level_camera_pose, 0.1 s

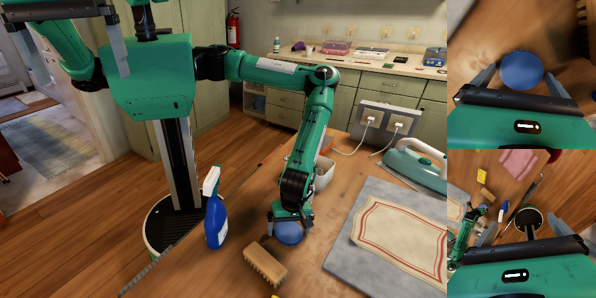R -219 98 369, 0 100 0, -100 0 -9, 110. L 174 681 508, 0 100 -1, -100 0 -2, 110. Camera 699, -3 56 83, 100 6 0
R445524342500600500400500491110 L544670377500600499400500498110

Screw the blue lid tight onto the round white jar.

L544670377501600499400500498110
